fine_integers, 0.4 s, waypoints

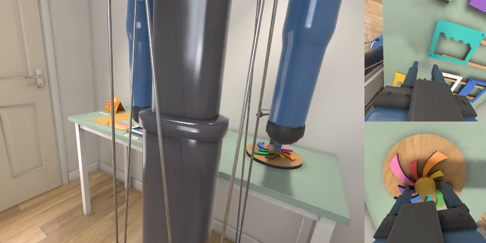R 441 -240 53, 0 0 -100, -99 -12 0, 78. L 389 215 69, 0 0 -100, 99 -11 0, 37. Base. Camera -483 -134 379, 90 34 -28, 37 -93 6
44053,-24048,5258,-23498,20817,50,7784,38902,21542,6884,-23354,-20973,-18,3745,0,0,0

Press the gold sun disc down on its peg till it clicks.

44078,-23995,9543,-23552,20828,11,7784,38883,21485,6865,-23350,-21075,-48,3745,-5,2,0
